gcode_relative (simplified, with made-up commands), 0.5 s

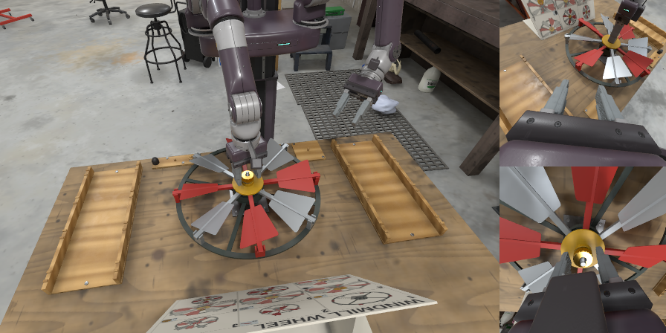R 580 -121 112, 0 0 -100, -31 95 0, 49. L 472 190 197, 50 -60 -62, -77 -64 0, 52. Base. Camera 1092 -181 672, -70 9 -71, 15 99 -2

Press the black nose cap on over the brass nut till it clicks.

T1 G91 G1 X-0.1 Y-1.2 Z8.7 A0.0 B0.0 C0.0 S49.9
